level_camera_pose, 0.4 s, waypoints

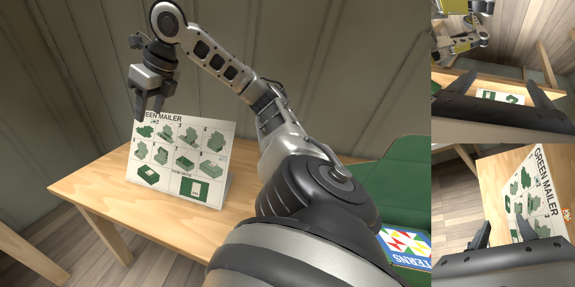R -179 124 374, -46 87 18, 34 -1 94, 55. L -311 284 -92, 20 86 46, -92 0 40, 106. Base. Head -60 31. Camera 444, 0 51 86, 100 0 0
R455531344454587518534499594055 L422571227520586546408500540106 B500500500 E500500

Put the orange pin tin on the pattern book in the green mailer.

R465527373454587519533497594070 L422571227520587546408500540106 E501500
